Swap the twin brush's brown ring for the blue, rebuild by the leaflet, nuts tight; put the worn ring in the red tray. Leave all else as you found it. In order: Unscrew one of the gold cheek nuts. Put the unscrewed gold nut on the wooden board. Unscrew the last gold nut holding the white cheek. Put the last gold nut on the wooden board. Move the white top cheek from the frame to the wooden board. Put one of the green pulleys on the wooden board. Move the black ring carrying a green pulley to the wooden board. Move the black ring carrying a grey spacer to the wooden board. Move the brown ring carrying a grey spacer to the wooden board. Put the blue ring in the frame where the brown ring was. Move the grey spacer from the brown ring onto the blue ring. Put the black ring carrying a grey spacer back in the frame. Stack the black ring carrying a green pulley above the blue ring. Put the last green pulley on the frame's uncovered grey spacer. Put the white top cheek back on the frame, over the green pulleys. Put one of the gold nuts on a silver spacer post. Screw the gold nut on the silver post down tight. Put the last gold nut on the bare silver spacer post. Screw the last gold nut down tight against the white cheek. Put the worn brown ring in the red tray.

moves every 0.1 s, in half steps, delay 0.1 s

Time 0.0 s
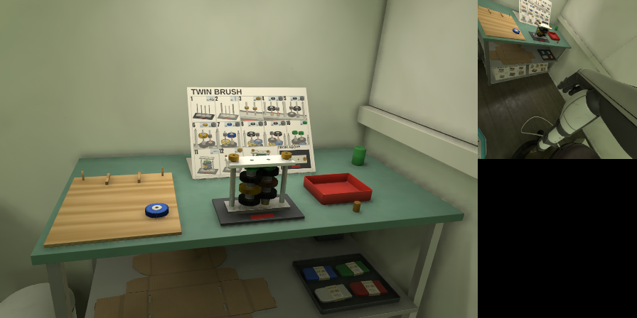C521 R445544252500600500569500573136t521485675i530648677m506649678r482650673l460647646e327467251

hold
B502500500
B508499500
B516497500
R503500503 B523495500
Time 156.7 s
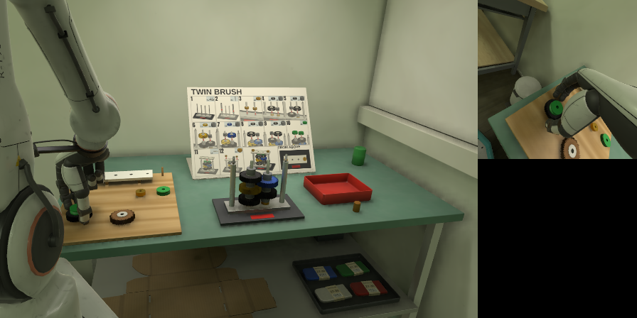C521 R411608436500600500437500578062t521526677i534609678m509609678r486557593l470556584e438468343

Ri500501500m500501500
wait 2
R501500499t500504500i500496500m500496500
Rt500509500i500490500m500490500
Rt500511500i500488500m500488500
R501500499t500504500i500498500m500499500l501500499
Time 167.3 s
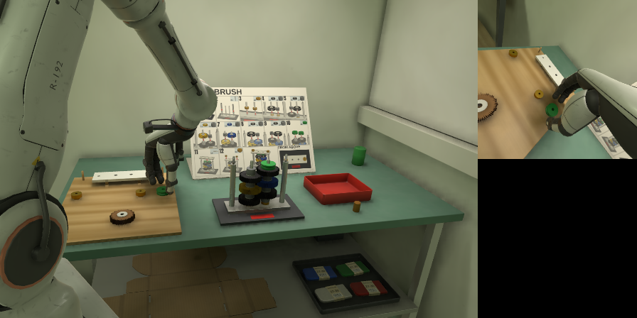C521 R454606472500600500437500577051t521531677i534603678m509603678r486557594l470555585e453478372

R500506497t500506499i500496500m500496499r500500498l500500498
Rt499500500i500499500m500499500r500501500l500500501
Rt500505499i500498499m500497499r500501499l500500499
Rt500498500i500499500m500501500r500500501l501500501
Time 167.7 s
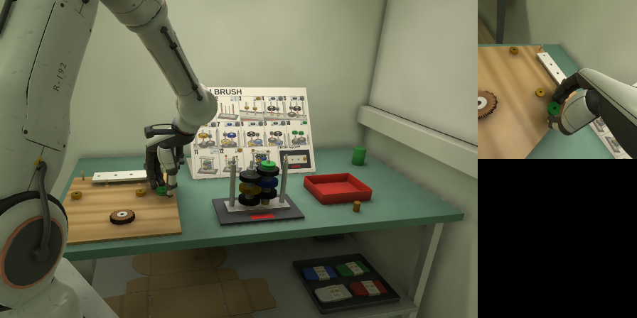C521 R454608472500600500437500577044t521535676i533600678m509600678r486557593l469555584e453479373

Rt501503500i500497500m500498500r500500499l501500499
Rt500502501i500497501m500496501r500500501l501500501
R500500497t500508500i500492500m500490500l500500501
Rt500502500i500496500m500497500
Rt500504499i500497499m500498499r500500499l500500499
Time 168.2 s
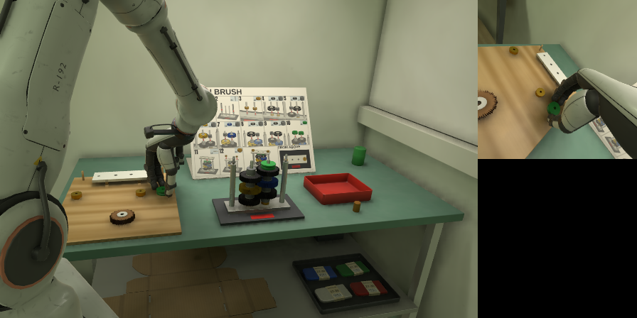C521 R454608472500600500437500577033t522539676i534594678m509593678r486557594l470555584e453479373

Rt500507498i500498499m500499499r500500496l501500496
Rt501509498i499496499m500496499
Rr500500496l501501496
R500494497m500496499r500500496l501501496
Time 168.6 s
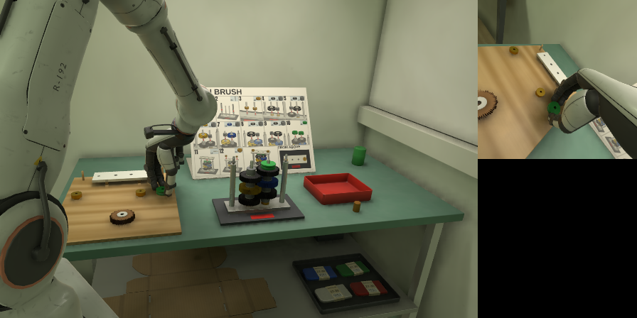C521 R454608472500600500437500577031t521541676i533594678m509593678r486557590l470556581e453479373

R503486497i500495499r500500496
R511458495500502500500t501508499r500501496l500501497
R524430491500506500500r500501496l500501497
R547416483500510500500
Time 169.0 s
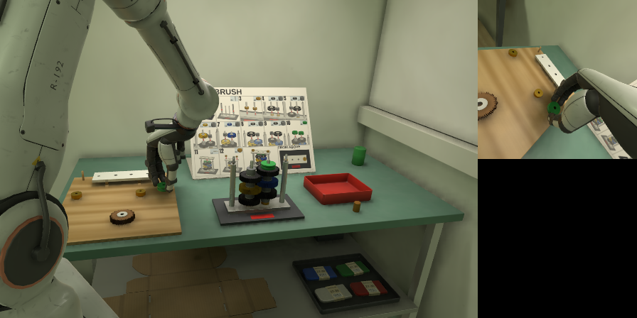C521 R456602472500600500438500578031t522541676i534593678m509593678r486558585l470557577e453478371

R566420480500514500500t501509498i499495499m500495498r500501496l500501497
R577426477500516500500
R579430476499516499500
R580432474497518500500r499502498l500501499
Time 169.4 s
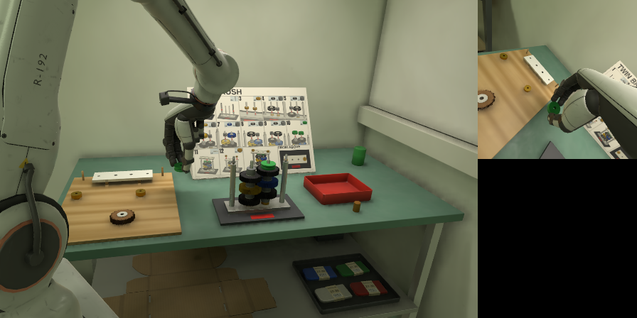C521 R470586468500600501446499584030t522541676i534593678m509592677r486558581l469558573e453473361

R583434474497518500500
R584438473499518499500
R584440473499518499500
R587444473499518499500
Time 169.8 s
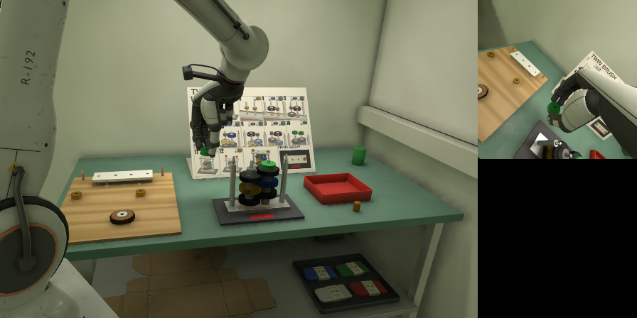C521 R488572462500600501458499591030t522541676i534593678m509592677r486560580l469559573e453471354

R591450472499520499500
R591468472499520499500
R583490474499518499500
R561524481499512499500
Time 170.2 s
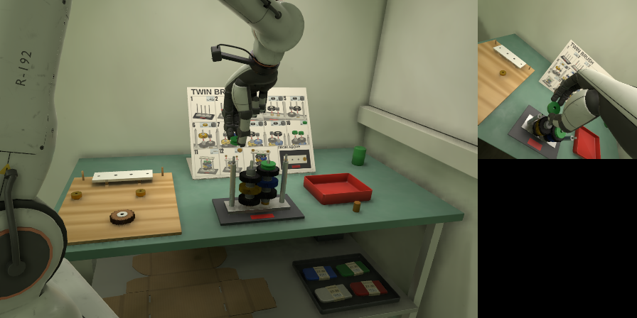C521 R507564457500600500472499596030t522541676i534593678m509592677r486560580l469559573e456471351

R536546488499508499500
R513542493
R503522497
R500506497
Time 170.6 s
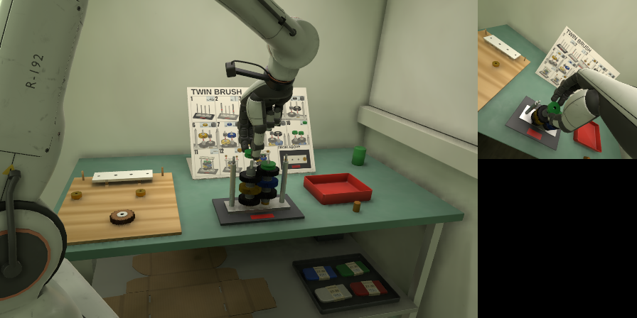C521 R514572455499600500477500597030t522541676i534593678m509592677r486560580l469559573e460472353

hold
hold
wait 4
R497498497
hold
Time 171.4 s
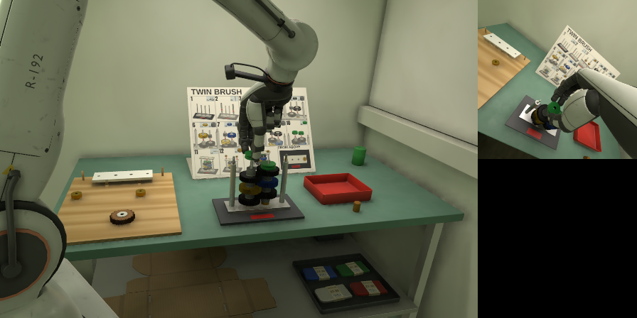C521 R514572455500600500477500597030t522541676i534593678m509592677r486560580l469559573e460473353

hold
hold
R500500497
R500504497
R500506497
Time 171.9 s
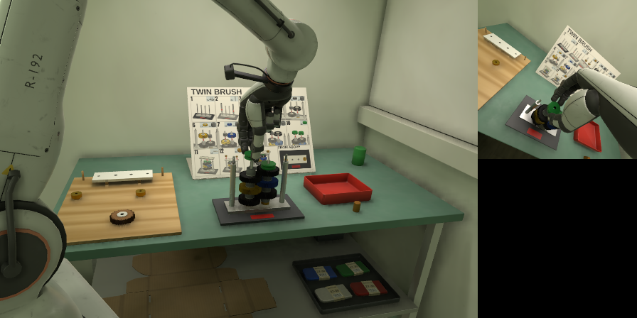C521 R514572455500600500477500597030t522541676i534593678m509592677r486560580l469559573e460472353

R500508497
R500508497
R500508497
R500508497
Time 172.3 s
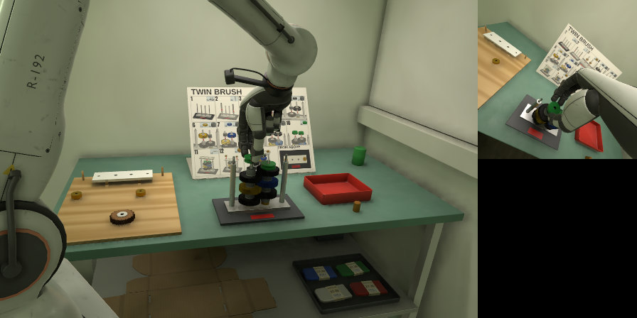C521 R514575455500600500477500597030t522541676i534593678m509592677r486560580l469559573e460473354

R500508497
R499510499
R499510499
R499508499
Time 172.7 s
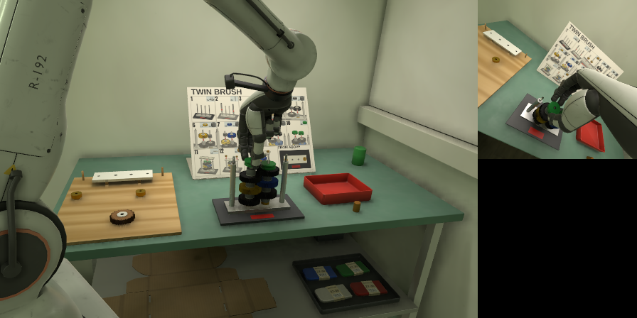C521 R514577455500600500477500597030t522541676i534593678m509592677r486560580l469559573e461473354

R500508497
R500510497
R499510496
R497506497
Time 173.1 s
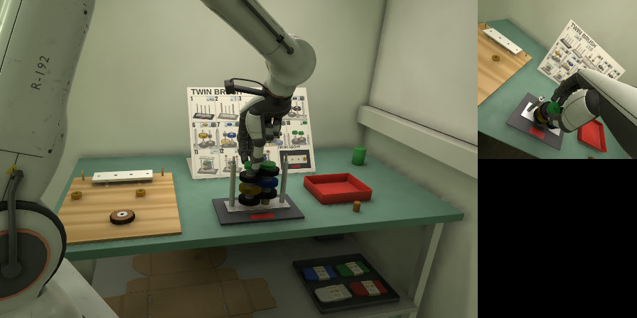C521 R514579455500600500477500597030t522541676i534593678m509592677r486560580l469559573e462473355

R499498499
hold
hold
hold
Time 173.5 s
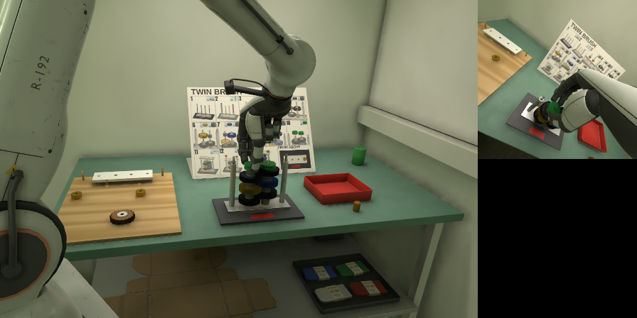C521 R514579455500600500477500597030t522541676i534593678m509592677r486560580l469559573e462473355

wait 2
Rt501507498i499496499m500497499r500501499
R500496497t500502500i500499500m500499500
Rt500499500i500501500m500501500r500499500
Rt500499500i500502500r500499500
Rt500498500i500502500m500502500
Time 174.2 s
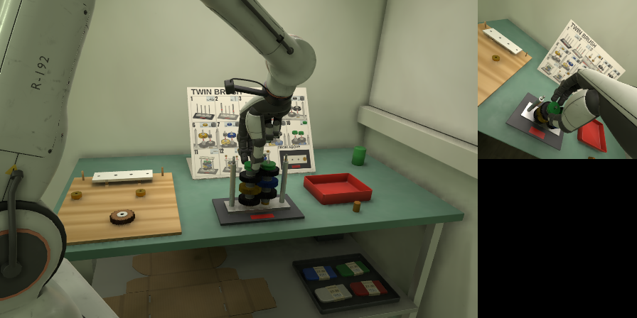C521 R514579455500600500477500597032t521540677i534593678m509593677r486560580l469559573e462473355

Rt500498500i500503500m500503500
Rt500494500i500505500m500506500r500500502l500499502
Rt500499500i500501500m500501500r500497504l500500504
R497484497t500495500i500504500m500504500r500498508l500498504
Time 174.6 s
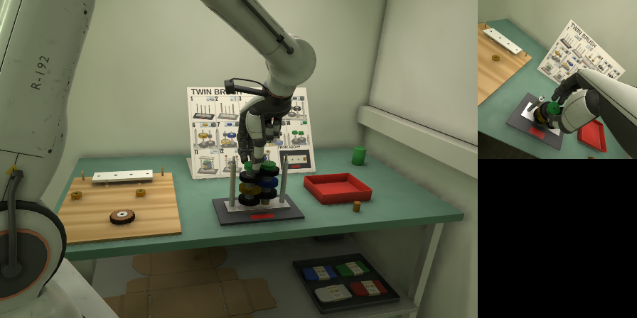C521 R514579455500600500477500597039t521537677i534597678m509597677r486559580l469559573e462473355

R497460497t500491500i500508500m500509500r500499506l501497508
R486444502t500485500i500514500m500515500r500500504l501498506
R467444512t500486500i500514500m500514500r500500503l500501504
R443462521r500500503l501500503
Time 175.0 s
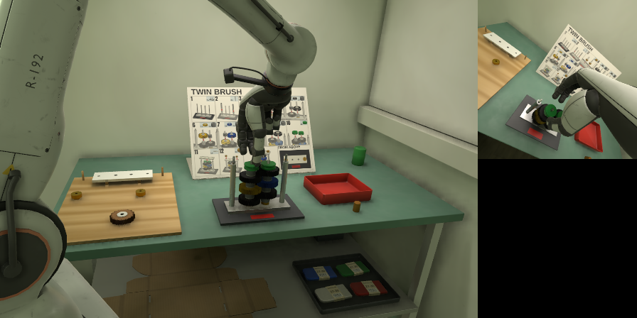C521 R513572455500600500477500597058t521527677i534606678m509606678r486557588l469556581e459472353

R416484530i500504500r500500503
R403504534r500500503l501499501
R398514535r500500503l500499501
R401520535
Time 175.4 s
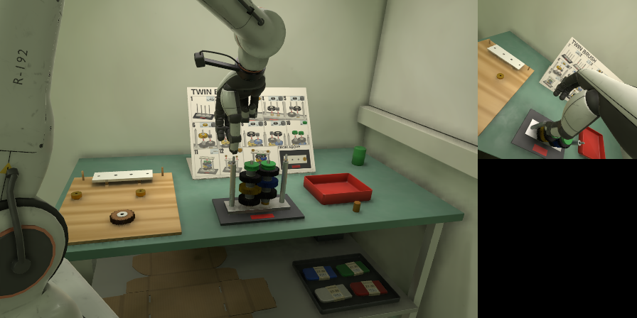C521 R497568461501600499477501597075t521518677i534615678m509615678r486557592l470556584e453470350

R405524534
R405530534
R404532532l501500500
R406532531
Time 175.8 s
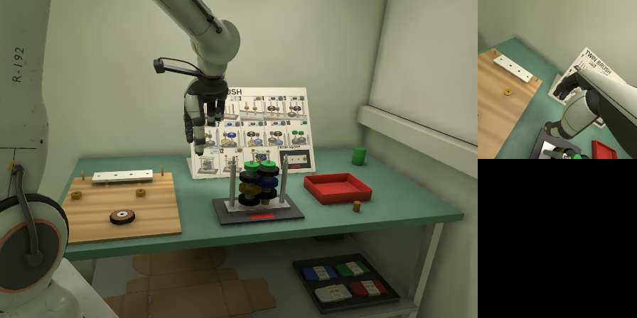C521 R475574469501600499477501597075t521518677i534615678m509615678r486557594l469555585e448470352

R407532532504498502500
R407536532
R407536532
R407536532
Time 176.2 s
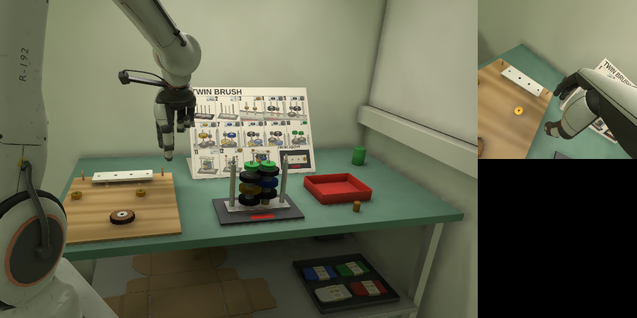C521 R455581477501600499476501597075t521518677i534615678m509615678r486557594l470555585e445471356

R408536534
R407540532
R410544532
R424548527
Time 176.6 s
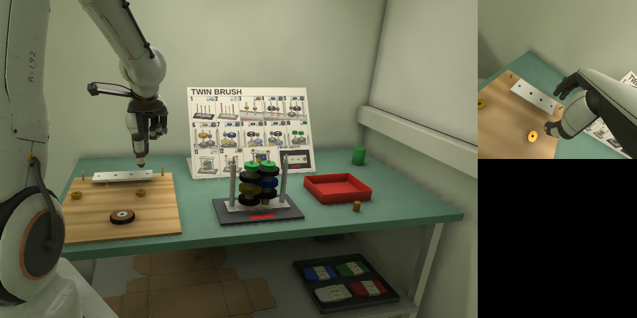C521 R434590485501600499476501597075t521518677i534615678m509615678r486557594l470555585e441474364

R440556521
R464544512
R487518504
hold
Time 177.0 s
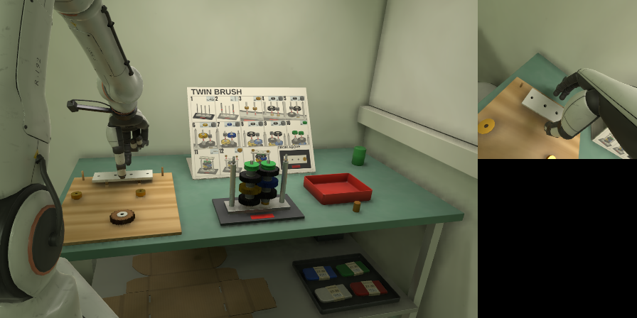C521 R421601489501600499476501597075t521518677i534615678m509615678r486557594l470555585e437478373

hold
hold
hold
hold
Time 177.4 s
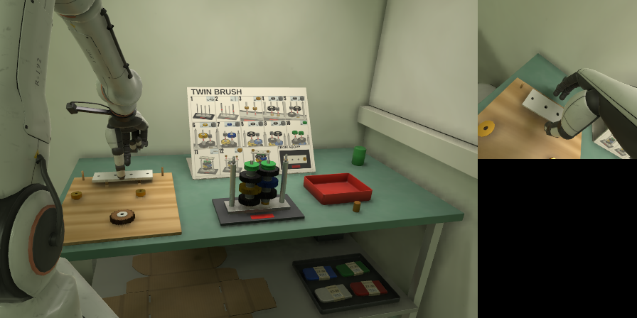C521 R421601490500600500476500597075t521518677i534615678m509615678r486557594l470555585e437478373

R504498499
hold
hold
R500500497t500501500i500499500
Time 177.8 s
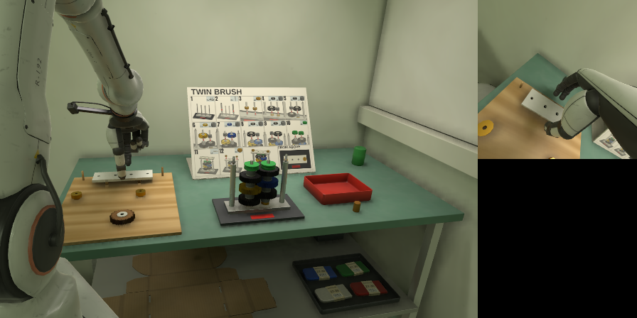C521 R421601490500600500476500597075t521518677i534615678m509615678r486557594l470555585e437478373

R502512496t500505500i500495500m500495500
R500524494499502501500
R500526494
R500516497t500503500m500499500r500500499l500500499
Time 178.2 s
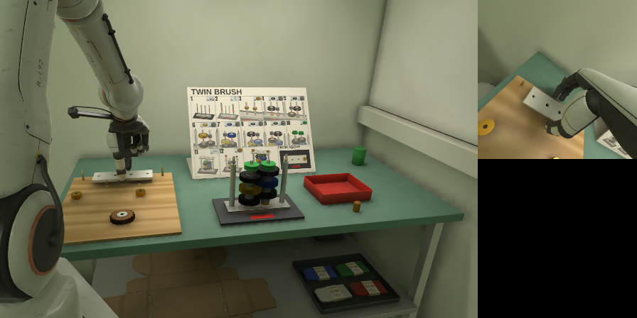C521 R421605489500600499477501597067t521522677i534610678m509610677r486557594l470555585e437479375

R500508497t500501500r499500500l500501500
Rt500502500i500498500m500499500
Rt500499500i500499500r500500501l500500501
hold
Rt500502500i500497500m500498500
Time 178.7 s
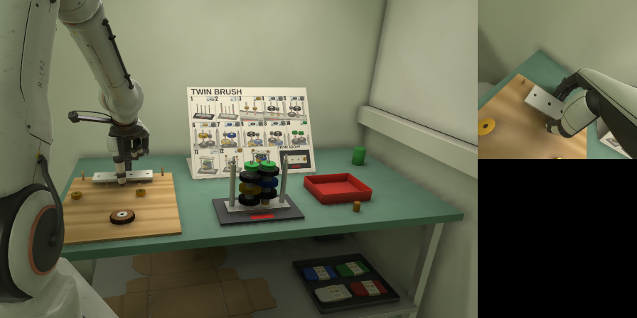C521 R421607489500600500477500597064t521524677i534609678m509609677r486557594l469556585e437479376

Rt500508500i500492500m500493500
R501500499t500512500i500489500m500489500
Rt500502500i500499500m499500500r500500499l501500499
Rt501508498i499497499m500498499r500500497l501500497
Rt501516496i499494498m500495498r500500496l501501496
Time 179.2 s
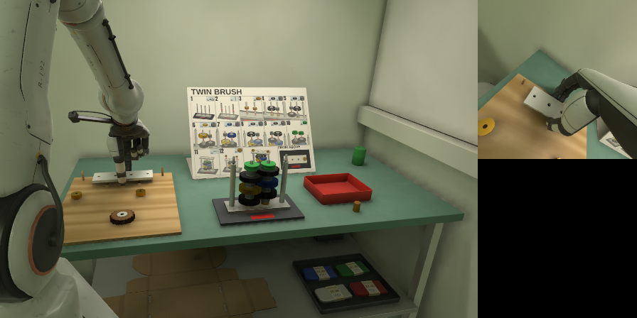C521 R421607489500600500477500597053t521529677i534602678m509603678r486557594l470555585e437480376

Rt501519496i499491498m500492498r500500496
Rr500500496l501501496
R500492497t501518497i499489498m499490498r500500496
R503482497r500500496l501501497
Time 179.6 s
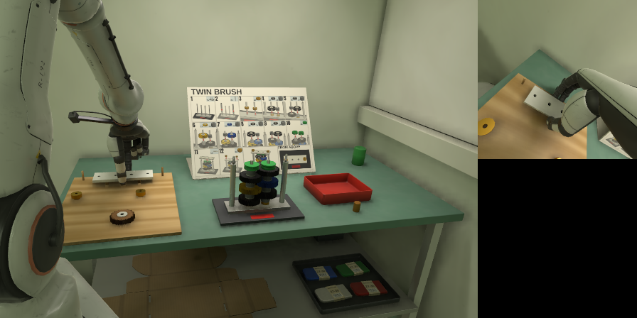C521 R421607489500600500477500597051t521531676i534603678m509604677r486557589l470556580e437480376

R520454492r500501496l500501497
R540430484
R564426475t502519496i499491498r499501496l500501497
R584438470
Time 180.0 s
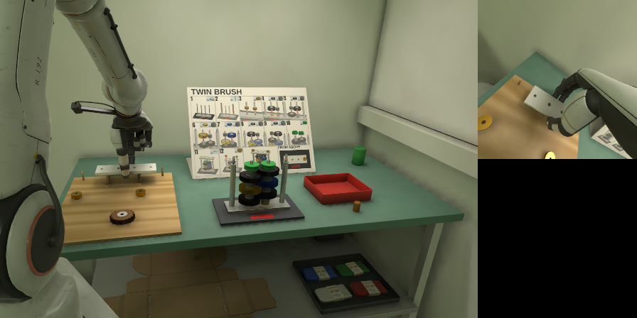C521 R425599488500600500477500597051t521530676i534602678m509603678r486558585l470558576e439476371

R596448468r499501497l500501497
R596454465
R600456464m500492498r500502498l500501498
R600458464
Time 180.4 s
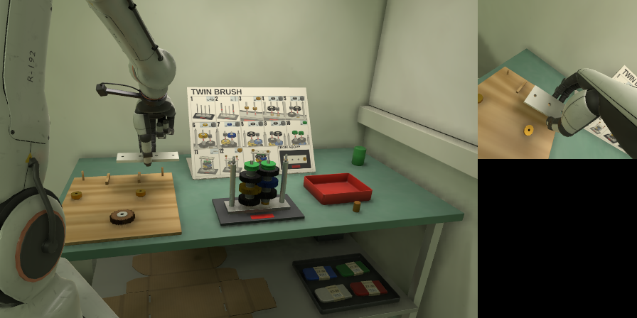C521 R445587481499600500477499597051t521530676i534602678m509603678r486558581l469559573e444472361

R600458464
R603458464t501519496r500502499
R602460465
R600462464499500499500
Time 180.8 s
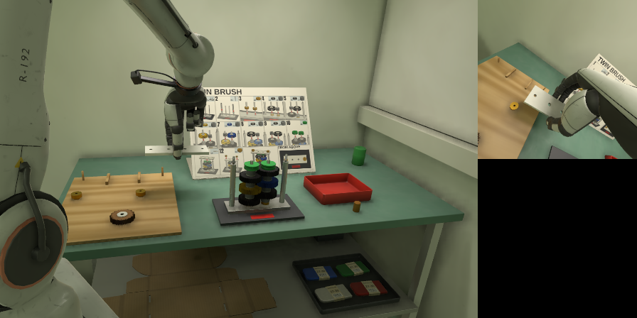C521 R466579474499600501477499597051t521531676i534602678m509603678r486560580l469560572e447471354

R605464462
R605466462
R605468462
R605472462
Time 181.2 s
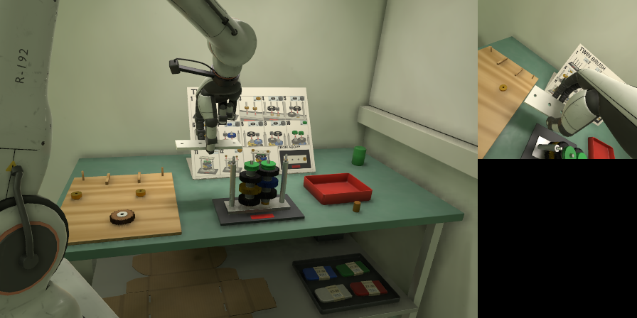C521 R488571467499600501477499597051t521531676i534602678m509603678r486561579l469560572e452471352

R605478462
R603486464
R586504469
R563520477
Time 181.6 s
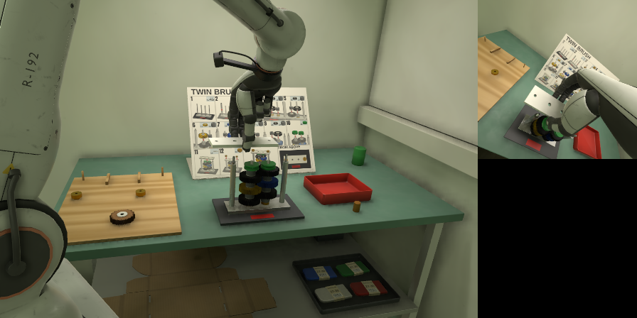C521 R511567459499600501477499597051t521531676i534602678m509603678r486561579l469560572e459472353

R532522487
R511516495
R500504497
hold
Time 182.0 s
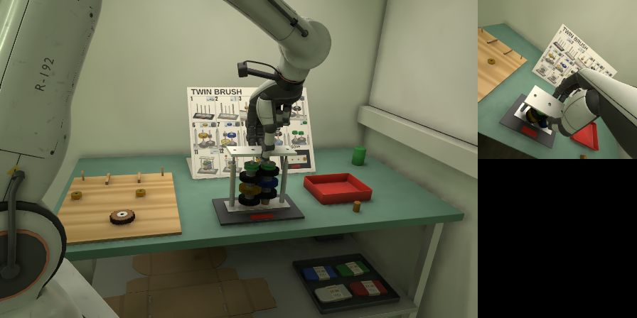C521 R519571456499600500477500597051t521531676i534602678m509603678r486561579l469560572e463474355

hold
hold
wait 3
R497498497
hold
